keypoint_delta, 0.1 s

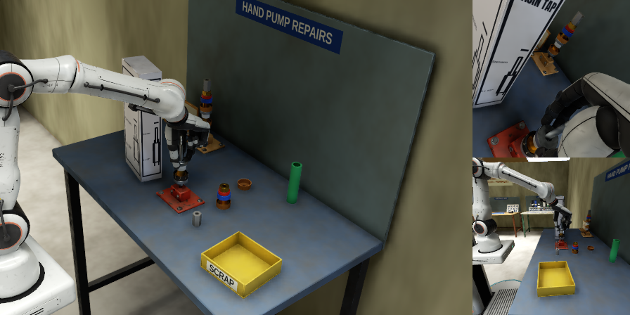R -112 830 1406, 0 100 0, 34 0 94, 35, tips 21 37 177, 34 92 178, 9 95 177, -14 57 89, -30 57 80. Camera 981, 3 50 86, 100 -7 0

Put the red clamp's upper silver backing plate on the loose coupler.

R501474500504500515496500486t501508498i499494498m500496499r500500496l501500497
